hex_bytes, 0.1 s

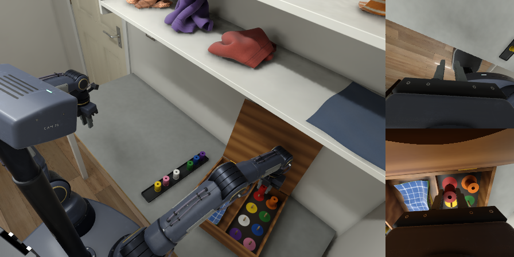R 408 929 590, 0 100 0, 81 0 -59, 28. L -382 793 782, 0 100 0, 88 0 -48, 23. Base. Camera 1835, 7 70 71, 99 -10 0

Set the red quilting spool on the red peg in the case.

80C7FB819800800800C8B800800800800800800CAA800800800
